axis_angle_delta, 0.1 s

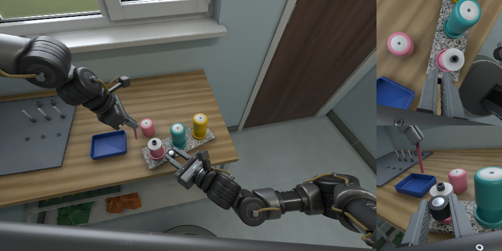R 399 77 137, 60 76 -23, 79 -62 0, 27. L 470 212 202, 17 -36 -92, -84 -54 5, 7. Base. Camera 123 5 692, 58 4 -81, 6 -100 0

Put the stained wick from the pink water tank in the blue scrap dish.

right position: 0.0 0.0 0.0; gripper: 0.0
left position: 0.5 3.2 -1.7; rotation: 0.37 0.38 0.85 9.9; gripper: 0.4
base: 0.0 0.0 0.0
